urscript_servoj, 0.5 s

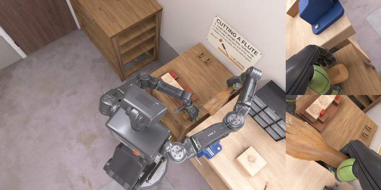R joints 100 31 -96 42 110 -92 -61, 593 -307 1092, -16 -37 -91, 24 88 -40, 0, tips 15 46 121, 22 48 125, 5 42 122, -12 47 122, -27 46 108. L joints 65 0 -88 80 72 -60 -22, 384 -161 873, 9 15 -98, 17 97 16, 62, tips 10 -7 124, 21 -83 125, 5 -84 125, -12 -85 122, -27 -87 109. Torso joints 479. Base. Camera -173 -203 2278, 33 26 -91, 59 -81 -2
servoj([1.7472, 0.5371, -1.6830, 0.7304, 1.9159, -1.6054, -1.0730]) # right
rq_move(255) # right
set_thumb([0.015, 0.046, 0.121]) # right
set_index([0.022, 0.048, 0.125]) # right
set_middle([0.005, 0.042, 0.122]) # right
set_ring([-0.012, 0.047, 0.122]) # right
set_little([-0.027, 0.046, 0.108]) # right
servoj([1.1428, -0.0044, -1.5439, 1.4032, 1.2563, -1.0485, -0.3901]) # left
rq_move(90) # left
set_thumb([0.010, -0.007, 0.124]) # left
set_index([0.021, -0.083, 0.125]) # left
set_middle([0.005, -0.084, 0.125]) # left
set_ring([-0.012, -0.085, 0.122]) # left
set_little([-0.027, -0.087, 0.109]) # left
set_torso([0.479])
set_base([0.000, 0.000, 0.0000])

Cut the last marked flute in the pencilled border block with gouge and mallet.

servoj([1.7464, 0.5224, -1.6812, 0.6971, 1.9256, -1.6301, -1.0842]) # right
rq_move(254) # right
set_thumb([0.022, 0.080, 0.100]) # right
set_index([0.017, 0.014, 0.101]) # right
set_middle([0.005, 0.037, 0.117]) # right
set_ring([-0.012, 0.047, 0.121]) # right
set_little([-0.026, 0.046, 0.108]) # right
servoj([1.1019, 0.0367, -1.4825, 1.3672, 1.4008, -1.0133, -0.6614]) # left
rq_move(96) # left
set_thumb([0.015, -0.009, 0.124]) # left
set_index([0.021, -0.084, 0.125]) # left
set_middle([0.004, -0.084, 0.125]) # left
set_ring([-0.013, -0.086, 0.122]) # left
set_base([0.000, 0.000, 0.0003])
